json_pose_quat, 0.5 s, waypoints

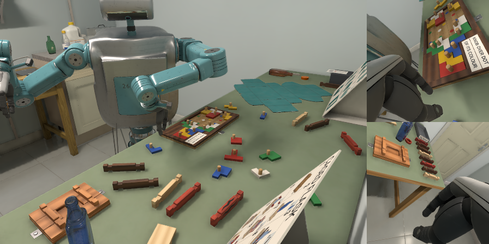R 380 -440 976, 0 0 -100, 100 0 0, 12, tips 15 28 125, 15 65 126, 7 43 74. L 403 75 854, 2 0 -100, 90 -43 2, 13, tips 15 -27 125, 15 -66 125, 7 -44 74. Base. Camera 1287 -10 1310, -89 17 -43, 20 98 -3
{"right": {"position": [0.380, -0.440, 0.976], "rotation": [0.001, 0.707, 0.707, 0.001], "gripper": 0.012, "thumb": [0.015, 0.028, 0.125], "index": [0.015, 0.065, 0.126], "middle": [0.007, 0.043, 0.074]}, "left": {"position": [0.403, 0.075, 0.854], "rotation": [0.005, 0.846, 0.533, 0.008], "gripper": 0.013, "thumb": [0.015, -0.027, 0.125], "index": [0.015, -0.066, 0.125], "middle": [0.007, -0.044, 0.074]}, "base": [0.000, 0.000, 0.000]}

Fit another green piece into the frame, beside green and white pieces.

{"right": {"position": [0.381, -0.441, 0.974], "rotation": [0.000, 0.707, 0.707, 0.000], "thumb": [0.015, 0.027, 0.124], "index": [0.015, 0.066, 0.125], "middle": [0.006, 0.043, 0.074]}, "left": {"position": [0.403, 0.074, 0.854], "gripper": 0.012, "index": [0.015, -0.066, 0.126], "middle": [0.007, -0.044, 0.073]}, "base": [0.094, -0.113, 0.003]}
